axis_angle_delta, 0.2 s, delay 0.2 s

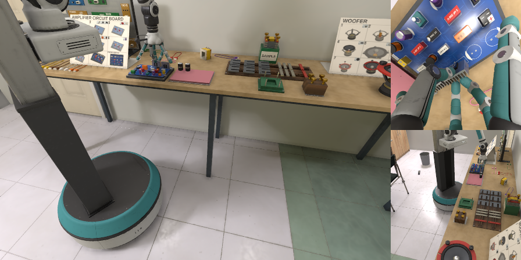R 514 117 849, 0 0 -100, 85 52 0, 15, tips 0 -16 147, 104 -34 137, 10 12 147, -9 13 147, -104 -34 137. Base. Camera -81 -889 1239, 52 58 -63, 74 -67 -1

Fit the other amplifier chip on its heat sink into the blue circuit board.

position: -0.1 0.1 0.1; rotation: -0.51 -0.79 0.33 1.5; gripper: 0.0; thumb: 0.0 0.6 -0.3; index: 0.0 0.0 0.0; middle: 0.0 -0.4 -0.1; ring: -0.1 -0.4 -0.1; little: 0.0 0.0 0.0
base: 0.0 0.0 0.0
